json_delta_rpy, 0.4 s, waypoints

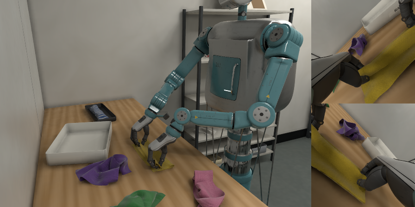R 517 -98 16, 0 0 -100, 100 0 0, 4, tips 15 38 123, 21 58 125, 5 57 124. L 516 111 15, 1 0 -100, -100 1 -1, 5, tips 15 -38 124, 21 -58 125, 4 -57 124. Base. Camera 849 914 532, -36 -89 -29, -92 38 -2

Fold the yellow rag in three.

{"right": {"position": {"x": -1.7, "y": -0.5, "z": -2.8}, "rotation": {"roll": -0.1, "pitch": 0.3, "yaw": 0.0}, "grip": 0.25, "thumb": {"thumb_x": -0.4, "thumb_y": -12.2, "thumb_z": 2.0}, "index": {"index_x": 0.3, "index_y": 7.6, "index_z": 0.4}, "middle": {"middle_x": -0.6, "middle_y": 10.4, "middle_z": 1.6}}, "left": {"position": {"x": -2.2, "y": 1.1, "z": -3.0}, "rotation": {"roll": 0.1, "pitch": 0.3, "yaw": 0.0}, "grip": 0.24, "thumb": {"thumb_x": -0.1, "thumb_y": 10.3, "thumb_z": 1.2}, "index": {"index_x": 0.1, "index_y": -8.9, "index_z": 0.9}, "middle": {"middle_x": 0.1, "middle_y": -10.6, "middle_z": 2.0}}, "base": {"forward": 0.0, "left": -0.2, "turn_left": 0.0}}
